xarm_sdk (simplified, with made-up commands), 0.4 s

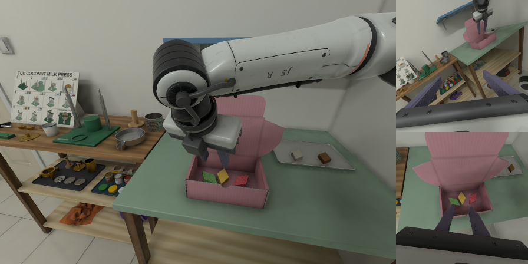R 459 -163 147, 39 -38 -84, -69 -72 0, 43. L 318 375 154, 66 -68 -33, -76 -59 -28, 128. Base. Head -17 28. Camera 157 -27 397, 84 -26 -47, -29 -96 0
right.set_servo_cartesian([458.9, -163.0, 147.5, -180.0, -33.1, -43.9])
right.set_gripper_position(289)
left.set_servo_cartesian([318.4, 375.0, 153.9, -139.5, -64.3, -89.5])
left.set_gripper_position(850)
base.move(0.0, 0.0, 0.0)
head.move(-17.0, 28.0)

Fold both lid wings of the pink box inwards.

right.set_servo_cartesian([458.8, -162.8, 147.6, -179.9, -33.1, -43.9])
left.set_servo_cartesian([318.3, 375.0, 154.0, -139.4, -64.3, -89.6])
base.move(-3.8, 0.0, -1.7)
